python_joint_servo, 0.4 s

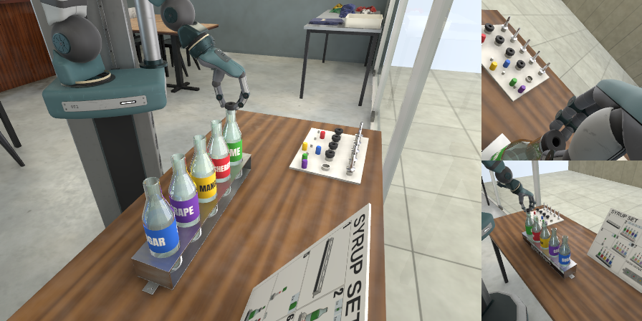R joints -62 4 141 -2 0, 236 367 230, 0 0 -100, 46 89 0, 22, tips 15 28 124, 23 65 125, 6 64 125. Torso joints 628. Base. Camera 935 236 506, -82 18 -54, 22 97 -1
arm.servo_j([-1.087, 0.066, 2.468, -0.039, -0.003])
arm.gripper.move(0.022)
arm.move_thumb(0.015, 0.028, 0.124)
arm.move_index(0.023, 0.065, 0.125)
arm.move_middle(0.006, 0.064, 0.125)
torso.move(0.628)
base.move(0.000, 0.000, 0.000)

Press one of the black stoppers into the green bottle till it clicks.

arm.servo_j([-1.088, 0.077, 2.471, -0.054, -0.002])
arm.gripper.move(0.007)
arm.move_thumb(0.017, 0.045, 0.119)
arm.move_index(0.022, 0.056, 0.122)
arm.move_middle(0.006, 0.058, 0.122)
